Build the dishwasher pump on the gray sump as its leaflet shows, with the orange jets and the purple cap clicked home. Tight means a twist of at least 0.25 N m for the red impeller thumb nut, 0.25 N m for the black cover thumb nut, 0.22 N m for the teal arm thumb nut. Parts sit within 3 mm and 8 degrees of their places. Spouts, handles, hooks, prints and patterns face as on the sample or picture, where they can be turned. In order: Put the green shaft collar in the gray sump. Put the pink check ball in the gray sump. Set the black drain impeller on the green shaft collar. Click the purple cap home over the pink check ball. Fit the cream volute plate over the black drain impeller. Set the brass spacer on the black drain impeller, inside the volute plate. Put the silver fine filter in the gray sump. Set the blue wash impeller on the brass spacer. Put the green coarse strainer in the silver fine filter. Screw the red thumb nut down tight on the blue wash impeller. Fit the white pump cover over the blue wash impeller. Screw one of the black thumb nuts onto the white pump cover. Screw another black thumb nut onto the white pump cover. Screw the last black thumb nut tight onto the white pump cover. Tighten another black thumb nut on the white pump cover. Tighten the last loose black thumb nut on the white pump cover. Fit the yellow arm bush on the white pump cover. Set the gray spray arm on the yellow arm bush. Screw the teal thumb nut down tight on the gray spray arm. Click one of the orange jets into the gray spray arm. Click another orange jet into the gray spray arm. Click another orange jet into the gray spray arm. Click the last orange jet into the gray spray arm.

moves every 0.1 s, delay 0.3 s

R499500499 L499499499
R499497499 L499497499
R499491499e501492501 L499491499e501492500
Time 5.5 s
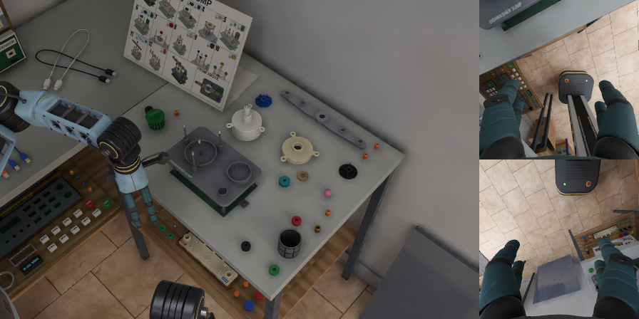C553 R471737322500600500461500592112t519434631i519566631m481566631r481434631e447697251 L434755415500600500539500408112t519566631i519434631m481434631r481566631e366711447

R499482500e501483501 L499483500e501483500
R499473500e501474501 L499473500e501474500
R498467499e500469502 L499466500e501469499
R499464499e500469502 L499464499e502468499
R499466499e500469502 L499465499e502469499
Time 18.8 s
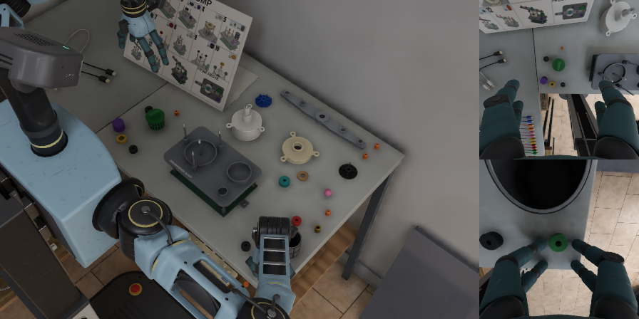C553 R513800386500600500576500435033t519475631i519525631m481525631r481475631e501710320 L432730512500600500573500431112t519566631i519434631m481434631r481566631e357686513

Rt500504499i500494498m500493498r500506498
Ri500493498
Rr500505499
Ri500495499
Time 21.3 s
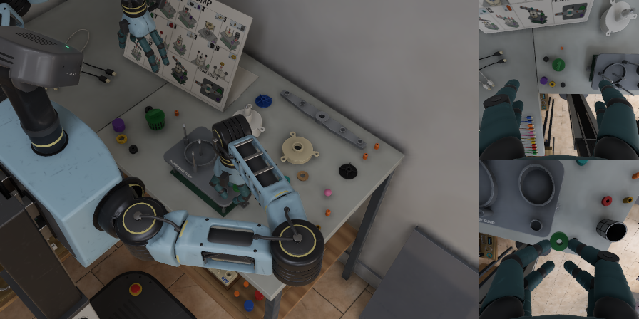C553 R488760428501600499590499456022t519481630i519520631m481515629r481485630e519701359 L432730512500600500573500431112t519566631i519434631m481434631r481566631e356686513

R463486557501490500500e485487570
R464495556501490500500
R467502552501490500500
R473513542501492501500
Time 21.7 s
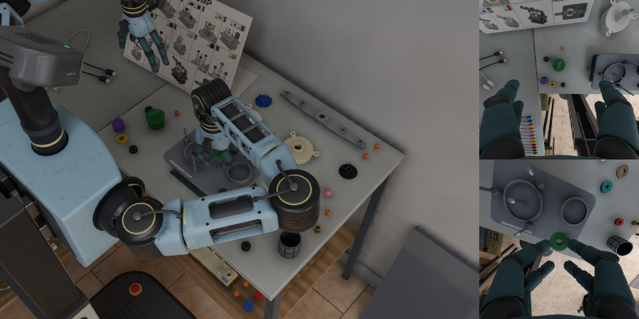C553 R477753446500600499594499466022t519481630i519520631m481515629r481485630e518697382 L432730512500600500573500431112t519566631i519434631m481434631r481566631e356686513

R481521530501494501500
R490525517
R496524508
R499517502
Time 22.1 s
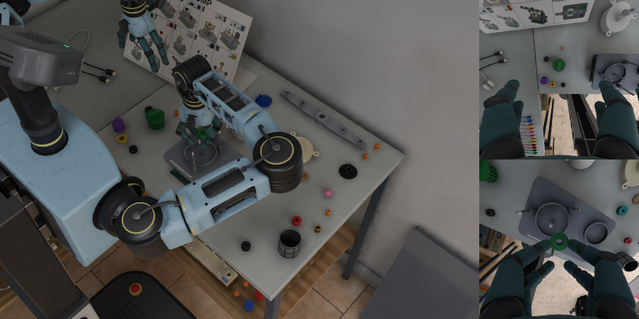C553 R468756461500600499597500475022t519481630i519520631m481515629r481485630e512697399 L432730512500600500573500431112t519566631i519434631m481434631r481566631e356686513

hold
hold
hold
hold
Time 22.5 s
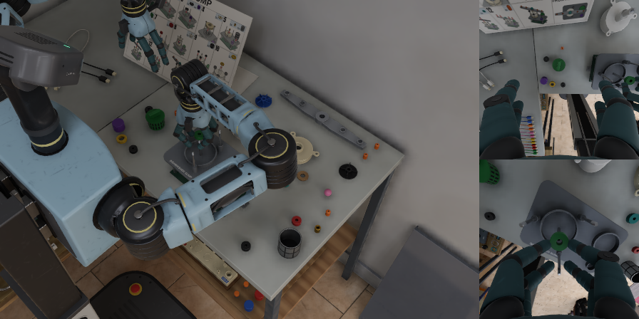C553 R467762464500600499597500476022t519481630i519520631m481515629r481485630e511700401 L432730512500600500573500431112t519566631i519434631m481434631r481566631e356686513

hold
hold
hold
R501499498
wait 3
R500500499
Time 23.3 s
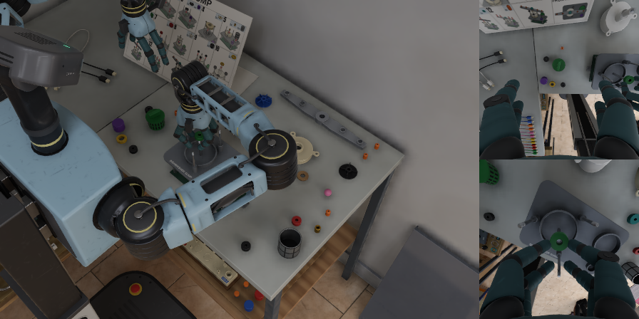C553 R467762464500600500597500476022t519481630i519520631m481515629r481485630e511700401 L432730512500600500573500431112t519566631i519434631m481434631r481566631e356686513

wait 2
R499501498
R498503497
R498505496501500499500
R498506497t500502500
R499507497
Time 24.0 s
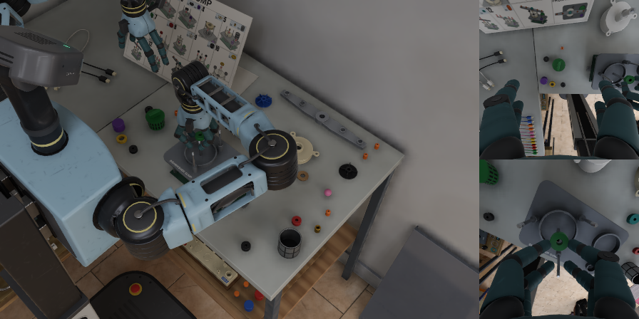C553 R467762464500600500597500476022t519481630i519520631m481515629r481485630e511700401 L432730512500600500573500431112t519566631i519434631m481434631r481566631e356686513

R499507498
R499507498
R500507499
R500507499
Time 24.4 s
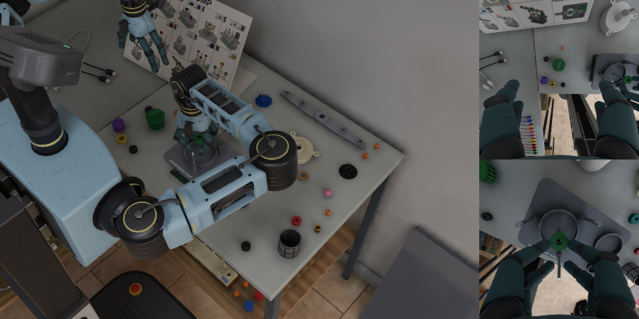C553 R467764463501600500597500476023t519480631i519519631m481515629r481485630e511701401 L432730512500600500573500431112t519566631i519434631m481434631r481566631e356686513

R500507499
R500507499
R500507498
R500507498
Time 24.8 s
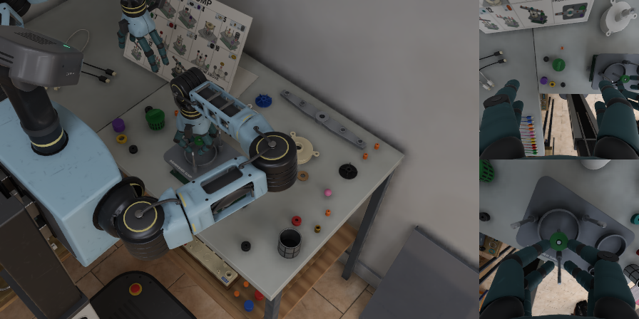C553 R467767463501600500597499476023t519480631i519519631m481515629r481485630e511702401 L432730512500600500573500431112t519566631i519434631m481434631r481566631e356686513

R500507498
R499507499
R499507499
R499507499
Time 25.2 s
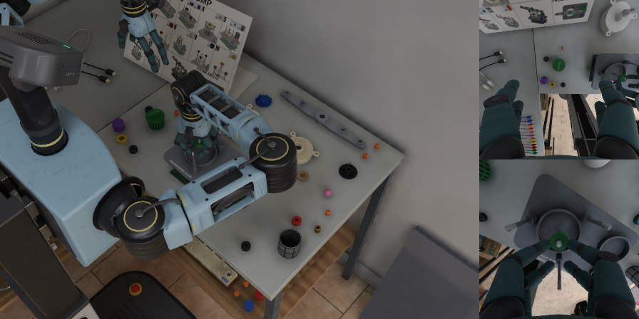C553 R467769463501600500597499476023t519480631i519519631m481515629r481485630e511703401 L432730512500600500573500431112t519566631i519434631m481434631r481566631e356686513

R500507499
R500507499
R500507499
R500507499
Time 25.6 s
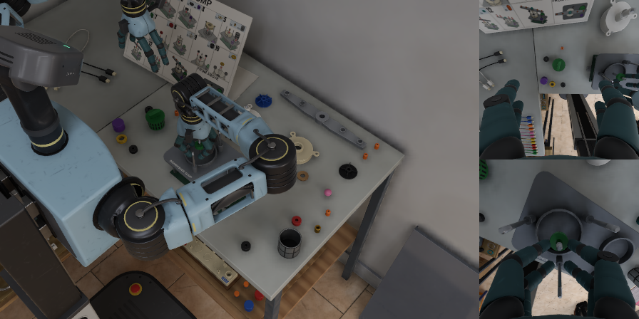C553 R467772463501600500597500476022t519480631i519519631m481515629r481485630e511705402 L432730512500600500573500431112t519566631i519434631m481434631r481566631e356686513

R500507499
R500508499
R500508499
R500507499
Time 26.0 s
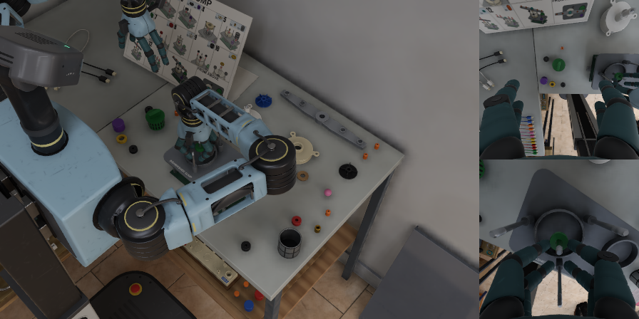C553 R467774463501600500597499476023t519480631i519519631m481515629r481485630e511706402 L432730512500600500573500431112t519566631i519434631m481434631r481566631e356686513

R500506499i500497499
R500504499t500501500i500499500
Rt500499500i500501500m500501500r500499500
R500501498t500497500i500503500m500504500r500496500
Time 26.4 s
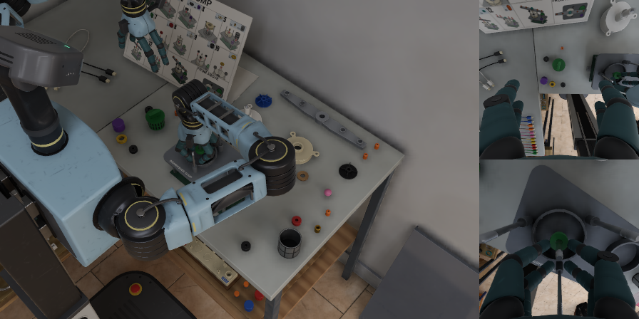C553 R467776463501600500597500476023t519480631i519519631m481515629r481485630e511707402 L432730512500600500573500431112t519566631i519434631m481434631r481566631e356686513

Rt500496500i500504500m500505500r500495500
hold
Rm500504501r500496501
Rm500504501r500496501
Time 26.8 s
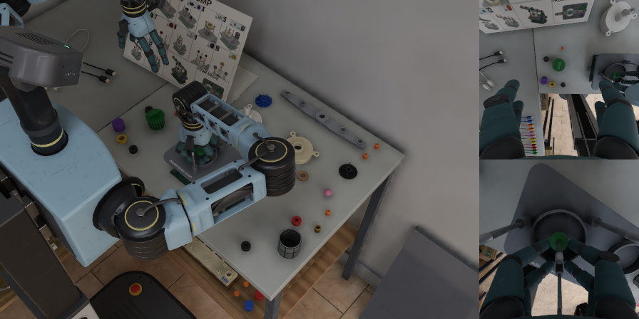C553 R467777463501600500597499476027t519478631i519521631m481517629r481483630e511707402 L432730512500600500573500431112t519566631i519434631m481434631r481566631e356686513

Rm500504501r500496501
Rm500503501
hold
hold
R500489499
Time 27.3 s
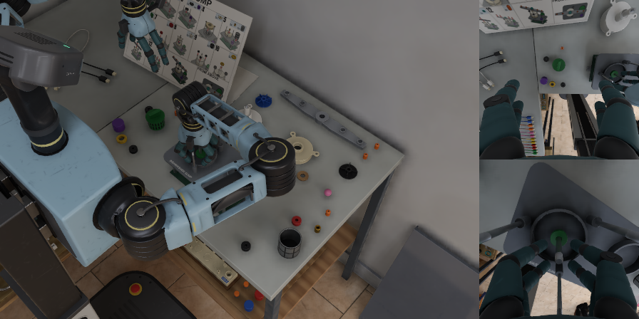C553 R467777463501600500597500476032t519476631i519524631m481523631r481477631e511707402 L432730512500600500573500431112t519566631i519434631m481434631r481566631e356686513

R500477499t500501500i500499500m500499500r500501500
R500459499
R502446499
R508444497
R516449495
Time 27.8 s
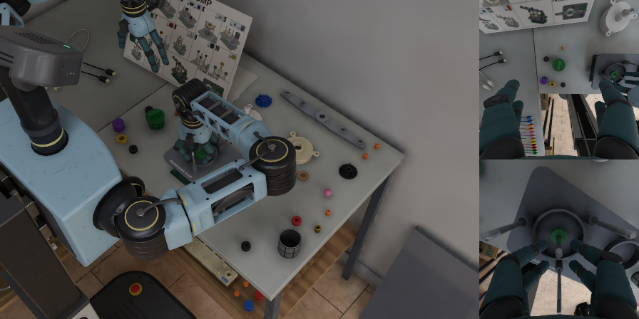C553 R467772463501600501597500476031t519477631i519523631m481523631r481477631e511705401 L432730512500600500573500431112t519566631i519434631m481434631r481566631e356686513

R531464492
R546479489e513492470
R559494486e515499464
R566505484e514503463
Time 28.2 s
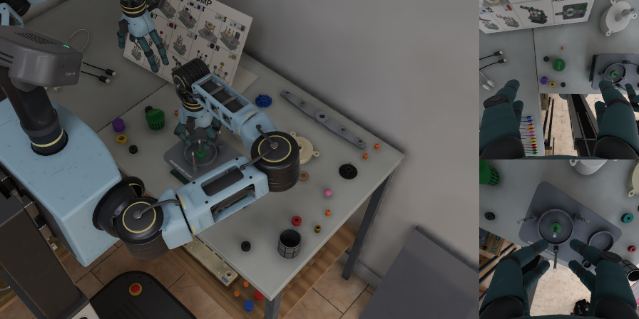C553 R471756462501600501597500476030t519477631i519523631m481523631r481477631e512698397 L432730512500600500573500431112t519566631i519434631m481434631r481566631e356686513

R568517483
R567526483500499500500
R565532484
R564535484
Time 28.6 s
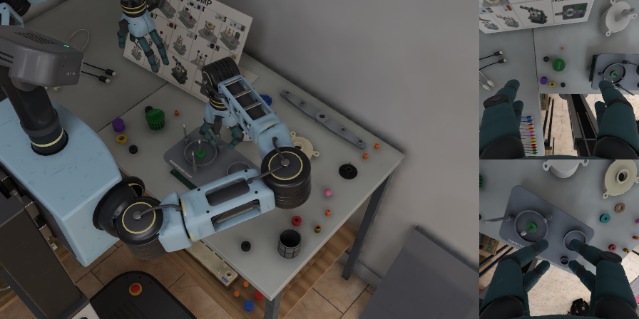C553 R490756458500600501597500476030t519477631i519523631m481523631r481477631e517698386 L432730512500600500573500431112t519566631i519434631m481434631r481566631e356686513

R564536485
R564537485
R565537485
R565537485500500499500
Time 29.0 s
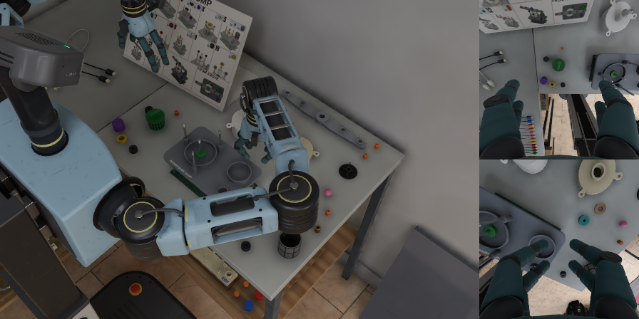C553 R511766453499600501597501477030t519477631i519523631m481523631r481477631e519704377 L432730512500600500573500431112t519566631i519434631m481434631r481566631e356686513

R564537485
R563537485
R560535486
R555532487500499499500
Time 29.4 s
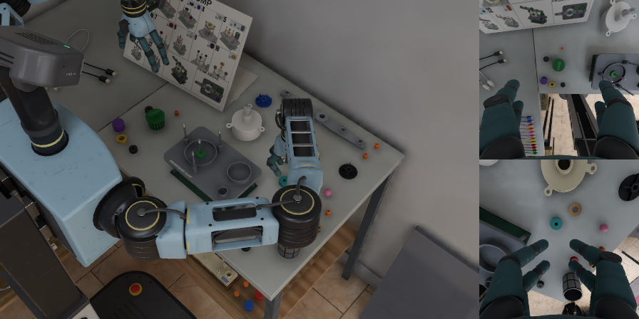C553 R532778448499600500597501477030t519477631i519523631m481523631r481477631e520709374 L432730512500600500573500431112t519566631i519434631m481434631r481566631e356686513

R544525489
R532519492
R519510496
hold
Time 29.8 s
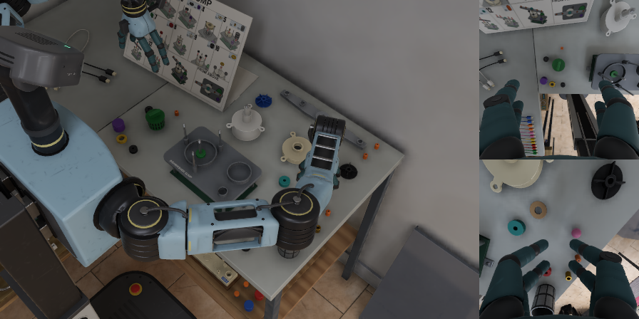C553 R550789444499600500597501478030t519477631i519523631m481523631r481477631e519714376 L432730512500600500573500431112t519566631i519434631m481434631r481566631e356686513

R502501500
hold
hold
hold
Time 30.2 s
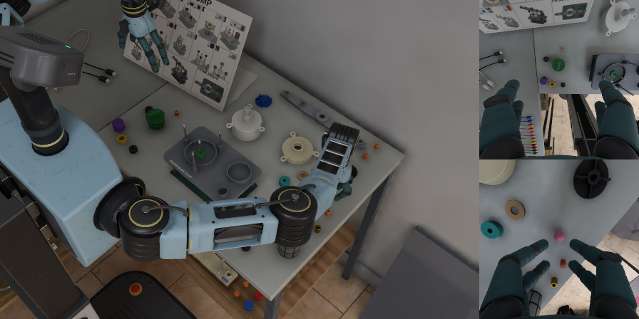C553 R555791443499600500598501478030t519477631i519523631m481523631r481477631e518715378 L432730512500600500573500431112t519566631i519434631m481434631r481566631e356686513

hold
hold
R498499500
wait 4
R499506498
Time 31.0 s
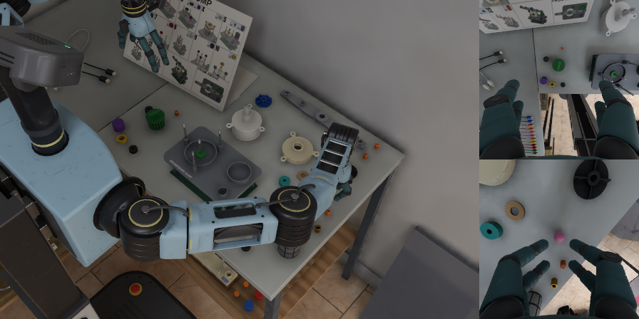C553 R555791443500600500598500478030t519477631i519523631m481523631r481477631e518715378 L432730512500600500573500431112t519566631i519434631m481434631r481566631e356686513

R499512498
R499517497
R499519498
R499517499
R499516499
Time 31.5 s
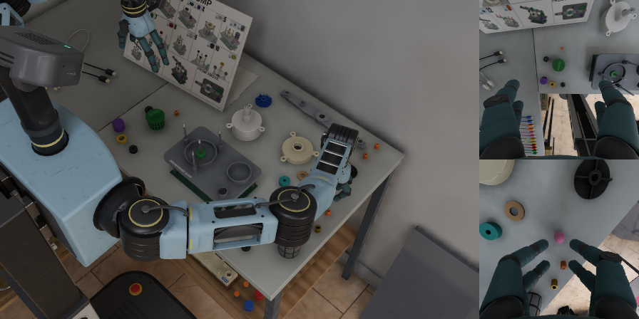C553 R555793443500600500598500478030t519477631i519523631m481523631r481477631e518716379 L432730512500600500573500431112t519566631i519434631m481434631r481566631e356686513

hold
R499505499
hold
Rt500505500i500495500m500496500r500504500
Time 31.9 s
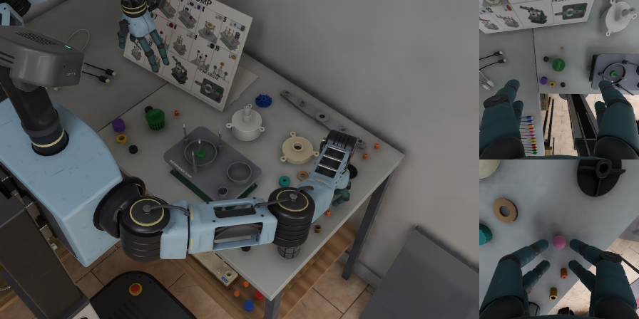C553 R555799443499600500598500478030t519477631i519523631m481523631r481477631e518719380 L432730512500600500573500431112t519566631i519434631m481434631r481566631e356686513

hold
Rt500505500i500495500m500496500r500504500
Rt500505500i500495500m500496500r500504500
Rm500496500r500504500
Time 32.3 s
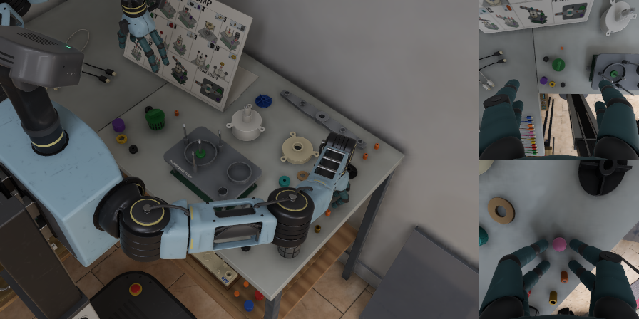C553 R555800443500600500598500478025t519479631i519521631m481521631r481479631e517720380 L432730512500600500573500431112t519566631i519434631m481434631r481566631e356686513

Rt500502499i500497499r500502499
Rt500504498i500493497m500495498r500504498
hold
Rt500505499i500492498m500495499r500505499
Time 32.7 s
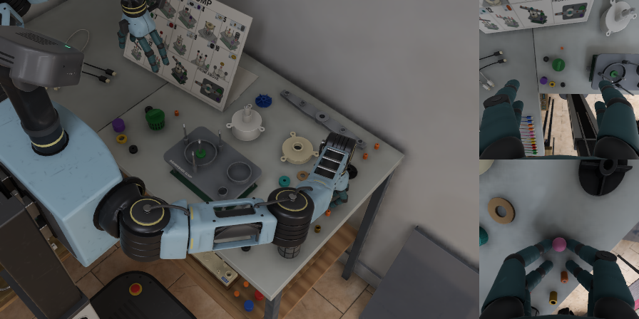C553 R555800443500600500598500478018t519484632i519518632m481517631r481483631e517719380 L432730512500600500573500431112t519566631i519434631m481434631r481566631e356686513

Rm500497499r500503500
hold
hold
hold
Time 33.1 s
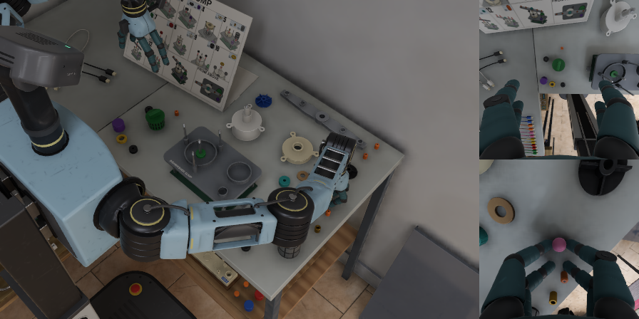C553 R555800443500600500598500478016t519484631i519517631m481512629r481488629e517720380 L432730512500600500573500431112t519566631i519434631m481434631r481566631e356686513

R499490499
R497479499
R486468497e505481484
R472462495
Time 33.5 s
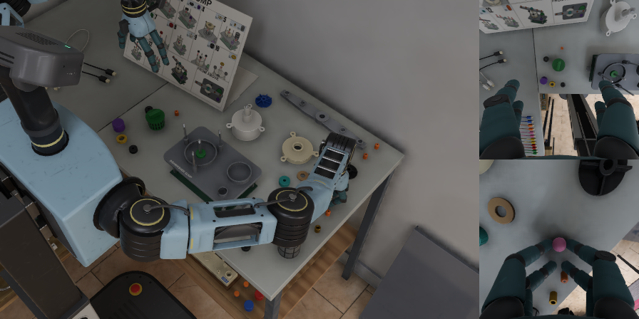C553 R555800443500600500598500478016t519484631i519517631m481511629r481489629e518719380 L432730512500600500573500431112t519566631i519434631m481434631r481566631e356686513

R455463491
R444466490500501500500
R436470488
R434472489
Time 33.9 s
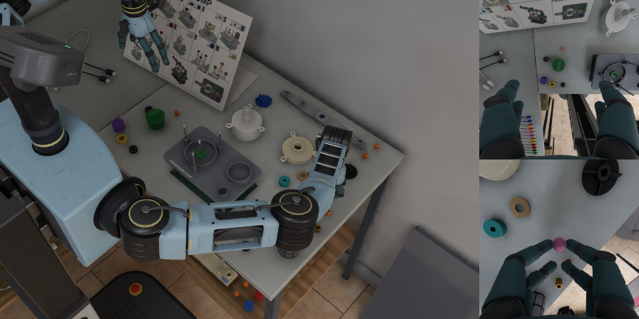C553 R548789442500600500598500478016t519484631i519517631m481511629r481489629e519713373 L432730512500600500573500431112t519566631i519434631m481434631r481566631e356686513

R433473488
R433473488
R432475488
R431478488
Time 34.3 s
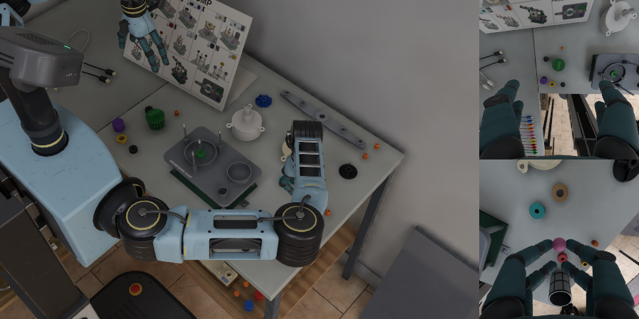C553 R528780439501600501597499477016t519484631i519517631m481511629r481489629e520709364 L432730512500600500573500431112t519566631i519434631m481434631r481566631e356686513

R429484488499501501500e501494501
R429490488e501496506
R433497488e502498511
R439503489e501501515
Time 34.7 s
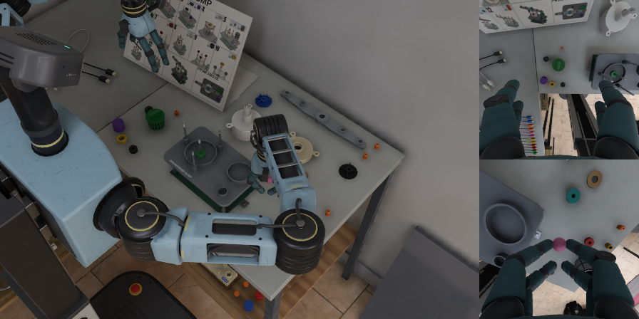C553 R507773435501600501597499477016t519484631i519517631m481511629r481489629e520707361 L432730512500600500573500431112t519566631i519434631m481434631r481566631e356686513

R451506491e501502515
R464507493
R479505496
R489503498
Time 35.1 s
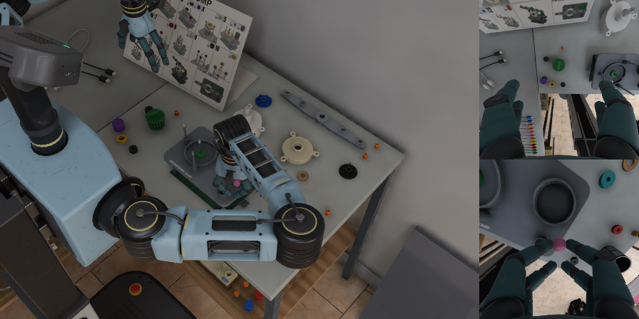C553 R488773433501600500597499476016t519484631i519517631m481511629r481489629e520706364 L432730512500600500573500431112t519566631i519434631m481434631r481566631e356686513

hold
hold
hold
hold
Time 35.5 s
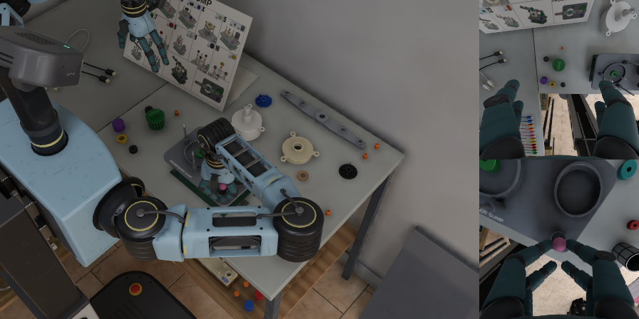C553 R482774432501600500597499476016t519484631i519517631m481511629r481489629e520707367 L432730512500600500573500431112t519566631i519434631m481434631r481566631e356686513

R499502499
R499504499
R499506499
R499506500
R499506500501500501500
R499506500t500504499i500494498
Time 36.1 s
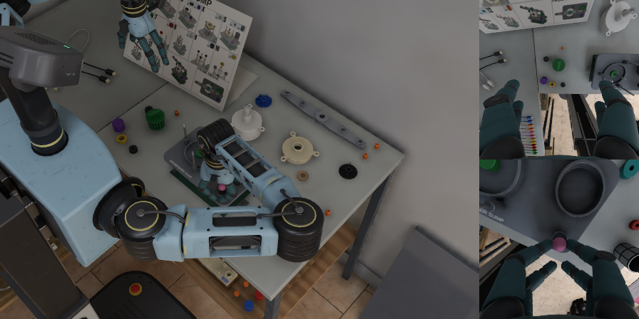C553 R482776432500600500597500476016t519484631i519517631m481511629r481489629e520707367 L432730512500600500573500431112t519566631i519434631m481434631r481566631e356686513

Rt500501499i500498499
Rt500499500i500501500m500501500r500499500
Rt500497500i500503500m500504500r500496500
Rt500496500i500504500m500505500r500495500
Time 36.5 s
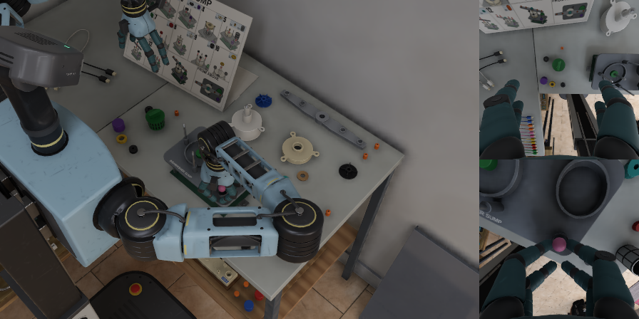C553 R482777432499600500597501476017t519484631i519517631m481511629r481489629e520708367 L432730512500600500573500431112t519566631i519434631m481434631r481566631e356686513

hold
Ri500502500m500504501r500496501
Rt500499500m500504502r500496501
Rm500504502
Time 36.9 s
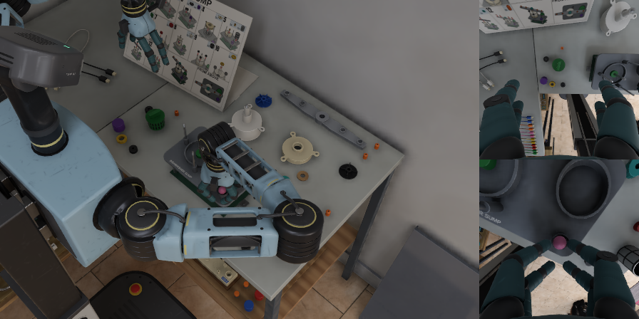C553 R482778432499600501597501476024t519480631i519521631m481515629r481485629e520708367 L432730512500600500573500431112t519566631i519434631m481434631r481566631e356686513

Rm500504502r500497501
Rm500503501
Rr500498501
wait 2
R501490500500501500500 L492494502
R506481502500503500500 L484491506
R520478511500509500500 L472493511
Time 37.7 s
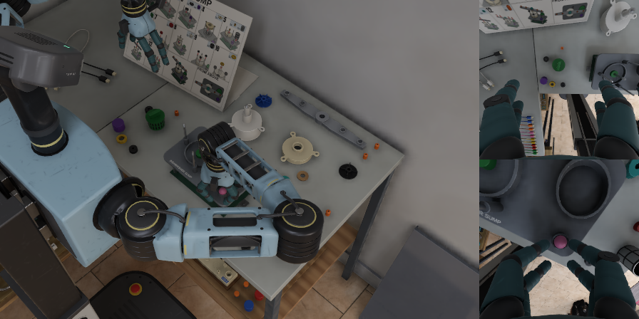C553 R482778432499600501597501476026t519479631i519521631m481521631r481479631e520708367 L432730512500600500573500431112t519566631i519434631m481434631r481566631e356686513

R535482520500515499500 L463500515
R549490530500521499500 L463505515
R557496535500524499500 L470506513
R562502536500526500500e500500520 L482504508
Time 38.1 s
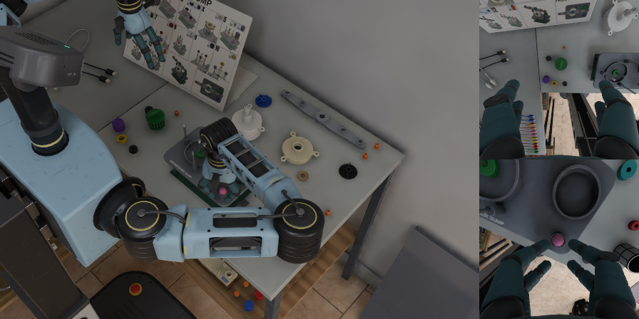C553 R485773434499600501596501471026t519479631i519521631m481521631r481479631e520706366 L427728514500600500573500431112t519566631i519434631m481434631r481566631e350688513

R563507536500527500500e499501524 L491502503
R562515535500526499500e497504528
R560523534500525499500
R558530533501524498500
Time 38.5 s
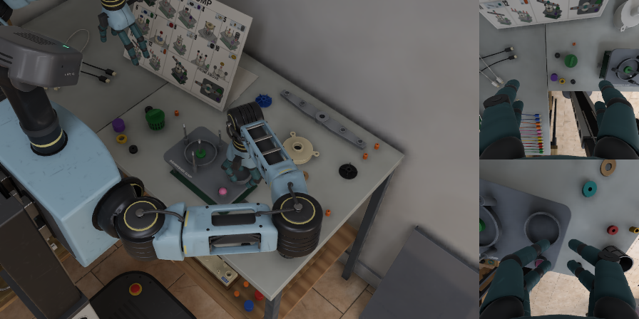C553 R500771443499600500587501451026t519479631i519521631m481521631r481479631e520706369 L418730518500600500573499431112t519566631i519434631m481434631r481566631e344691512

R555534532501524498500
R552535530501522498500
R547533527501520498500
R538527521501516498500
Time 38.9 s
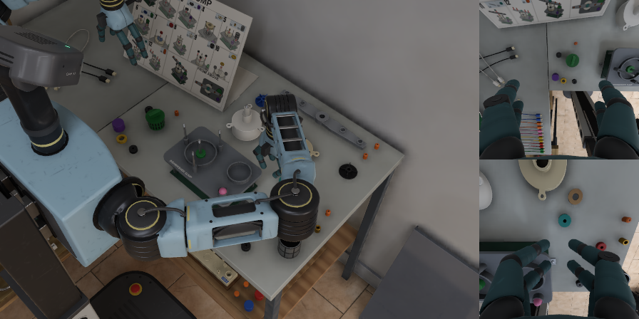C553 R522779456499600499568500427026t519479631i519521631m481521631r481479631e518710382 L418730518500600500573500431112t519566631i519434631m481434631r481566631e343691511

R527520515501512498500
R516511508
hold
hold
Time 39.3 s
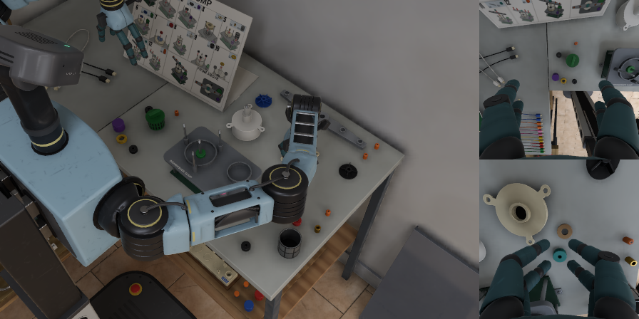C553 R537789464499600500551500414026t519479631i519521631m481521631r481479631e514716394 L418730519500600500573500431112t519566631i519434631m481434631r481566631e343691511

hold
hold
hold
R499500499
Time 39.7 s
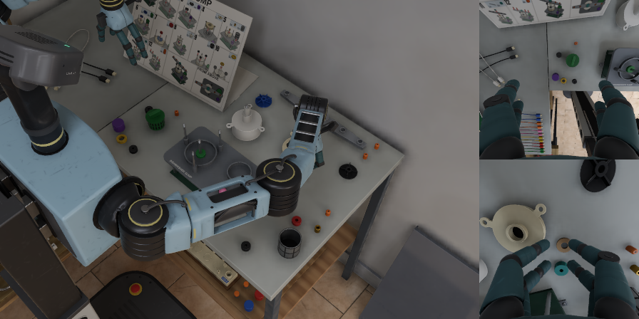C553 R540791466500600500547500412026t519479631i519521631m481521631r481479631e513717396 L418730518500600500573500431112t519566631i519434631m481434631r481566631e343691511

hold
R500500499 L499499498
R500500499
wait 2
B501499500
B507493500
B517482499
B528471498
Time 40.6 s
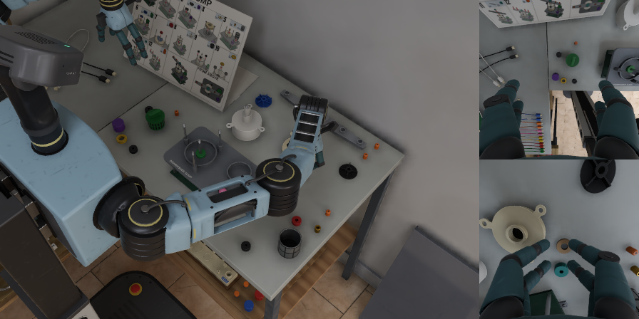C553 R540791466500600500547500412026t519479631i519521631m481521631r481479631e513717396 L418730518500600500573500431112t519566631i519434631m481434631r481566631e343691511

B535464497
B536463497
B531467497
B521478498
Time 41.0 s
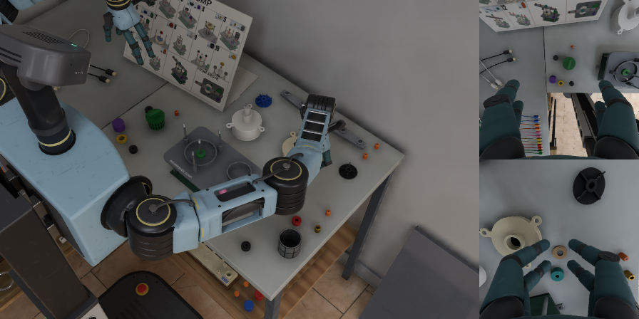C553 R551790465501600500547500412026t519479631i519521631m481521631r481479631e527717396 L428730518500600500572499431112t519566631i519434631m481434631r481566631e359691512

B509491500
hold
hold
hold
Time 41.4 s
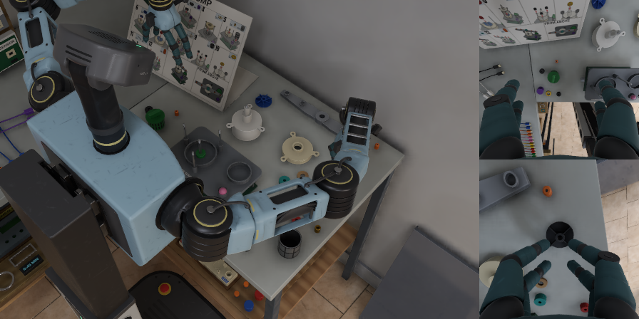C553 R570792464500600500546500411026t519479631i519521631m481521631r481479631e541716394 L449730518499600500572501431112t519566631i519434631m481434631r481566631e372691512

hold
hold
L502499498
hold
